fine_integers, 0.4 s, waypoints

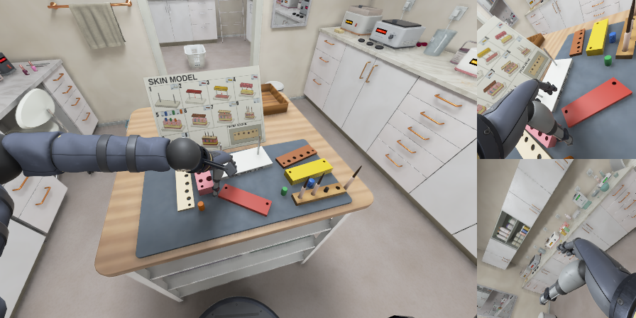R 375 -474 523, 98 -20 0, -20 -97 -11, 96, tips 15 -12 123, 21 106 124, 4 106 125, -13 107 122, -28 104 102. L 490 22 85, -4 -7 -100, -88 48 0, 96, tips 15 12 123, 24 -103 125, 6 -103 125, -10 -41 66, -21 -39 59. Base. Head -3 47. Camera 130 -4 558, 69 -4 -73, -5 -100 0
37476,-47439,52303,21509,-3390,21792,9600,1494,-1202,12307,2112,10565,12424,395,10633,12532,-1255,10668,12163,-2814,10436,10223,48979,2209,8499,15695,-26403,641,9600,1469,1157,12319,2353,-10329,12499,603,-10305,12528,-983,-4067,6602,-2113,-3947,5942,0,0,0,-514,8138

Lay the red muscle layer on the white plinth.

37482,-47448,52295,21510,-3389,21793,9600,1492,-1200,12307,2112,10562,12425,393,10631,12533,-1256,10665,12164,-2815,10434,10224,46320,-2483,7334,16195,-26735,86,7240,1464,-277,12451,2350,-8939,12545,603,-8974,12532,-984,-4066,6605,-2087,-3951,5954,1,0,-1,-523,8138
